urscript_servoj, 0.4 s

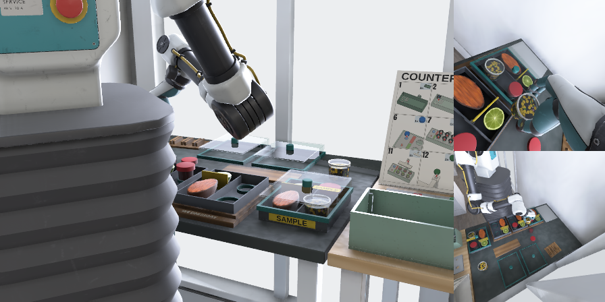R joints 5 32 113 57 -83 -37, 423 -274 122, 1 -1 -100, 60 80 0, 47, tips 14 15 124, 24 77 125, 7 77 125, -10 42 56, -22 42 52. Torso joints 392. Base. Camera -807 33 439, 89 -36 -28, -38 -92 -2
servoj([0.0800, 0.5529, 1.9725, 0.9908, -1.4523, -0.6460])
rq_move(129)
set_thumb([0.014, 0.015, 0.124])
set_index([0.024, 0.077, 0.125])
set_middle([0.007, 0.077, 0.125])
set_ring([-0.010, 0.042, 0.056])
set_little([-0.022, 0.042, 0.052])
set_torso([0.392])
set_base([0.000, 0.000, 0.0000])

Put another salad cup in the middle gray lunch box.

servoj([-0.2684, 0.8771, 2.2435, 1.2650, -1.2466, -0.7411])
rq_move(169)
set_thumb([0.015, 0.029, 0.122])
set_index([0.023, 0.069, 0.124])
set_middle([0.007, 0.070, 0.123])
set_ring([-0.011, 0.042, 0.056])
set_little([-0.021, 0.041, 0.052])
set_base([0.000, 0.000, 0.0004])
